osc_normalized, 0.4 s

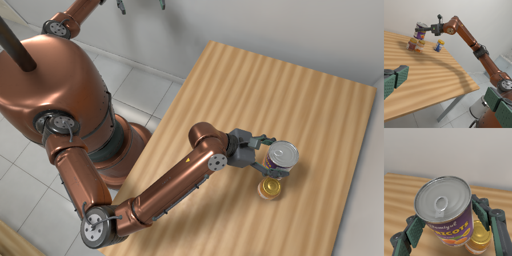R 781 -561 212, 76 -31 -57, -31 -95 11, 83. L 533 92 355, -1 -97 -24, -96 -5 27, 138. Camera 560 -690 917, 0 42 -91, 94 -30 -14

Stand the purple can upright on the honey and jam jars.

[0.008, -0.082, -0.044, -0.007, 0.001, -0.032, -0.07, 0.000, 0.000, 0.000, 0.000, 0.000, 0.000, -1.00]
